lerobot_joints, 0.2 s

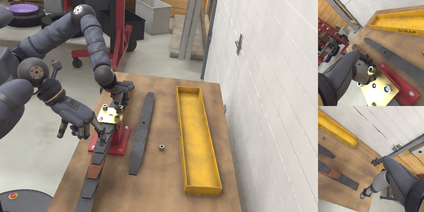R joints 108 62 -67 109 -96 99 -135, 492 -290 320, 0 0 -100, 100 0 0, 96, tips 15 -12 123, 23 106 124, 6 106 125, -10 40 66, -21 39 60. L joints 128 15 -128 100 101 -91 141, 518 146 147, 0 0 -100, -30 -95 0, 27, tips 15 -26 125, 24 -67 125, 7 -69 125, -10 -42 60, -22 -40 54. Torso joints 600. Base. Camera 730 -985 892, -4 85 -53, 99 10 8
{"right_j1.pos": 108.4, "right_j2.pos": 62.1, "right_j3.pos": -67.4, "right_j4.pos": 109.5, "right_j5.pos": -96.1, "right_j6.pos": 98.5, "right_j7.pos": -134.8, "right_grip.pos": 100, "right_thumb_x.pos": 15.1, "right_thumb_y.pos": -12.3, "right_thumb_z.pos": 123.0, "right_index_x.pos": 23.2, "right_index_y.pos": 105.5, "right_index_z.pos": 124.3, "right_middle_x.pos": 6.1, "right_middle_y.pos": 106.3, "right_middle_z.pos": 125.3, "right_ring_x.pos": -10.1, "right_ring_y.pos": 40.3, "right_ring_z.pos": 66.1, "right_little_x.pos": -21.5, "right_little_y.pos": 38.7, "right_little_z.pos": 59.7, "left_j1.pos": 128.2, "left_j2.pos": 15.3, "left_j3.pos": -127.5, "left_j4.pos": 99.9, "left_j5.pos": 101.4, "left_j6.pos": -91.5, "left_j7.pos": 141.3, "left_grip.pos": 28, "left_thumb_x.pos": 15.3, "left_thumb_y.pos": -25.7, "left_thumb_z.pos": 124.7, "left_index_x.pos": 23.7, "left_index_y.pos": -67.4, "left_index_z.pos": 125.3, "left_middle_x.pos": 6.6, "left_middle_y.pos": -68.6, "left_middle_z.pos": 125.1, "left_ring_x.pos": -9.8, "left_ring_y.pos": -41.5, "left_ring_z.pos": 59.8, "left_little_x.pos": -21.9, "left_little_y.pos": -40.3, "left_little_z.pos": 54.2, "t1.pos": 599.8, "forward.pos": 0.0, "left.pos": 0.0, "turn_left.pos": 0.0}

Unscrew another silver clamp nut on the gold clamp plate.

{"right_j1.pos": 108.4, "right_j2.pos": 62.1, "right_j3.pos": -67.4, "right_j4.pos": 109.5, "right_j5.pos": -96.1, "right_j6.pos": 98.6, "right_j7.pos": -134.8, "right_grip.pos": 100, "right_thumb_x.pos": 14.9, "right_thumb_y.pos": -12.0, "right_thumb_z.pos": 123.1, "right_index_x.pos": 23.1, "right_index_y.pos": 105.6, "right_index_z.pos": 124.2, "right_middle_x.pos": 6.2, "right_middle_y.pos": 106.3, "right_middle_z.pos": 125.3, "right_ring_x.pos": -10.1, "right_ring_y.pos": 40.4, "right_ring_z.pos": 66.5, "right_little_x.pos": -20.9, "right_little_y.pos": 38.6, "right_little_z.pos": 60.2, "left_j1.pos": 131.0, "left_j2.pos": 23.5, "left_j3.pos": -127.1, "left_j4.pos": 111.8, "left_j5.pos": 87.0, "left_j6.pos": -80.2, "left_j7.pos": 122.3, "left_grip.pos": 29, "left_thumb_x.pos": 15.4, "left_thumb_y.pos": -25.6, "left_thumb_z.pos": 124.7, "left_index_x.pos": 23.8, "left_index_y.pos": -66.8, "left_index_z.pos": 125.3, "left_middle_x.pos": 6.5, "left_middle_y.pos": -67.5, "left_middle_z.pos": 125.1, "left_ring_x.pos": -9.8, "left_ring_y.pos": -41.5, "left_ring_z.pos": 63.8, "left_little_x.pos": -22.1, "left_little_y.pos": -39.8, "left_little_z.pos": 56.9, "t1.pos": 599.8, "forward.pos": 0.0, "left.pos": 0.0, "turn_left.pos": 0.0}
